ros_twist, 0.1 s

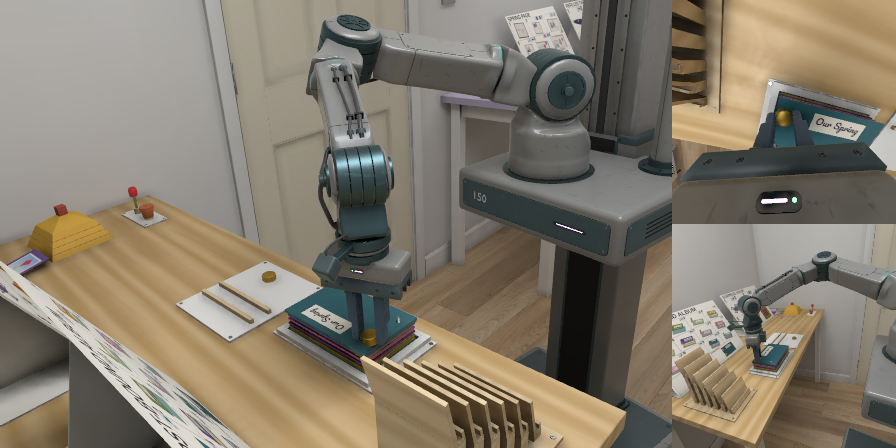R 581 120 64, 0 0 -100, 50 -86 0, 24. Base. Camera 939 645 515, -47 -78 -41, -83 55 -9

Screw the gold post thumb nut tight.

twist: {linear: {x: -0.003, y: -0.002, z: 0.000}, angular: {x: 0.01, y: 0.00, z: -2.03}}
gripper: {position: 0.000}
cmd_vel: {linear: {x: 0.000, y: 0.000}, angular: {z: 0.00}}
